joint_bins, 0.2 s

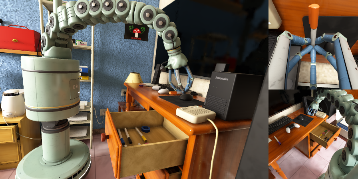R joints 36 25 -13 5 24 20 -80, 760 -111 264, 43 17 -89, 36 86 35, 11, tips 0 -17 191, 15 -5 191, 5 7 188, -6 8 189, -7 -2 189. Torso joints 47. Camera 509 -774 383, -1 98 -20, 100 3 8

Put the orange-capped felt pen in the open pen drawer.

126 120 129 139 132 121 142 0 128 129 127 128 129 127 127 127 127 128 128 128 128 128 128 128
